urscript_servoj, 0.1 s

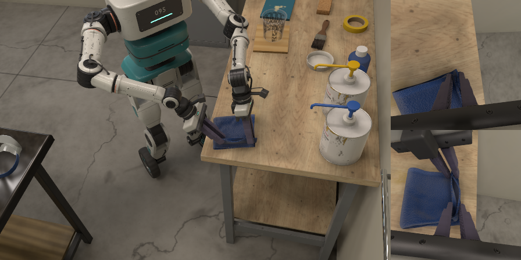R joints 96 29 -111 82 -88 33 -172, 641 -48 942, 44 46 -77, 72 -69 0, 17. L joints 80 0 -72 39 59 -75 85, 701 49 933, 36 -4 -93, 68 -67 29, 17. Torso joints 385. Camera 1456 -513 2144, -58 26 -77, 51 85 -10
servoj([1.6682, 0.5048, -1.9423, 1.4261, -1.5301, 0.5780, -2.9986]) # right
rq_move(221) # right
servoj([1.4014, 0.0019, -1.2541, 0.6752, 1.0317, -1.3118, 1.4823]) # left
rq_move(221) # left
set_torso([0.385])

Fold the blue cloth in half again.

servoj([1.6666, 0.5024, -1.9363, 1.4144, -1.5158, 0.5864, -3.0043]) # right
rq_move(207) # right
servoj([1.4049, -0.0121, -1.2528, 0.6502, 1.0324, -1.3065, 1.4728]) # left
rq_move(209) # left
